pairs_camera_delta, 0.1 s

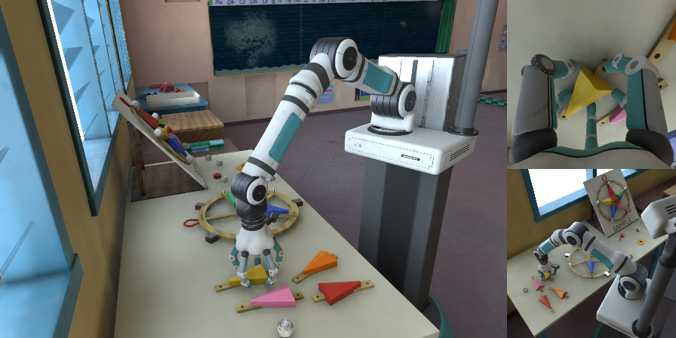R 14 277 893, 9 92 39, 3 38 -92, 72, tips 0 -44 147, 42 -14 146, 26 35 147, -26 36 146, -42 -14 147. Base. Camera 610, -5 -93 -37

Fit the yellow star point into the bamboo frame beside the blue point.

position x=-2 y=+1 z=+0 rotation rx=+0.0 ry=-0.1 rz=+0.1 grip=-4 thumb thumb_x=+0 thumb_y=+4 thumb_z=+0 index index_x=-3 index_y=+1 index_z=+0 middle middle_x=-2 middle_y=-3 middle_z=+0 ring ring_x=+2 ring_y=-2 ring_z=+0 little little_x=+3 little_y=+1 little_z=+0 | base forward=+0 left=+0 turn_left=+0.0
